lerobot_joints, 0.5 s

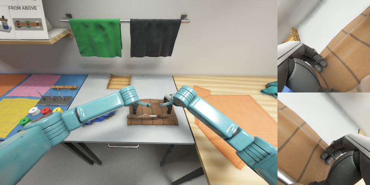R joints 48 29 -47 100 23 -82 47, 560 -166 777, -7 0 -100, 100 -1 -7, 52, tips 15 15 124, 21 83 125, 4 81 125. L joints 66 13 -72 87 25 -82 66, 563 22 777, -6 0 -100, -100 1 6, 52, tips 15 -15 125, 21 -83 126, 4 -81 125. Torso joints 234. Base. Head 0 45. Camera 179 0 1290, 71 0 -71, 0 -100 0
{"right_j1.pos": 48.4, "right_j2.pos": 29.2, "right_j3.pos": -46.9, "right_j4.pos": 100.5, "right_j5.pos": 22.8, "right_j6.pos": -82.2, "right_j7.pos": 47.0, "right_grip.pos": 55, "right_thumb_x.pos": 14.8, "right_thumb_y.pos": 15.0, "right_thumb_z.pos": 124.2, "right_index_x.pos": 21.4, "right_index_y.pos": 83.3, "right_index_z.pos": 124.7, "right_middle_x.pos": 4.1, "right_middle_y.pos": 81.5, "right_middle_z.pos": 124.7, "left_j1.pos": 65.8, "left_j2.pos": 13.4, "left_j3.pos": -71.7, "left_j4.pos": 87.3, "left_j5.pos": 25.0, "left_j6.pos": -82.0, "left_j7.pos": 66.2, "left_grip.pos": 54, "left_thumb_x.pos": 15.1, "left_thumb_y.pos": -15.1, "left_thumb_z.pos": 124.8, "left_index_x.pos": 21.2, "left_index_y.pos": -83.3, "left_index_z.pos": 125.6, "left_middle_x.pos": 4.3, "left_middle_y.pos": -80.6, "left_middle_z.pos": 125.4, "t1.pos": 233.8, "forward.pos": 0.0, "left.pos": 0.0, "turn_left.pos": 0.0, "pan.pos": 0.1, "tilt.pos": 45.0}

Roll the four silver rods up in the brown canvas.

{"right_j1.pos": 48.1, "right_j2.pos": 30.5, "right_j3.pos": -48.1, "right_j4.pos": 102.5, "right_j5.pos": 22.6, "right_j6.pos": -82.0, "right_j7.pos": 48.7, "right_grip.pos": 74, "right_thumb_x.pos": 15.6, "right_thumb_y.pos": 5.1, "right_thumb_z.pos": 124.2, "right_index_x.pos": 21.1, "right_index_y.pos": 91.6, "right_index_z.pos": 124.8, "right_middle_x.pos": 4.0, "right_middle_y.pos": 92.3, "right_middle_z.pos": 125.5, "left_j1.pos": 65.2, "left_j2.pos": 14.0, "left_j3.pos": -72.0, "left_j4.pos": 89.1, "left_j5.pos": 24.2, "left_j6.pos": -82.7, "left_j7.pos": 67.2, "left_grip.pos": 72, "left_thumb_x.pos": 15.4, "left_thumb_y.pos": -6.3, "left_thumb_z.pos": 124.5, "left_index_x.pos": 21.1, "left_index_y.pos": -93.2, "left_index_z.pos": 125.5, "left_middle_x.pos": 4.3, "left_middle_y.pos": -89.6, "left_middle_z.pos": 125.2, "t1.pos": 233.1, "forward.pos": 0.1, "left.pos": 0.0, "turn_left.pos": 0.0, "pan.pos": 0.1, "tilt.pos": 44.9}
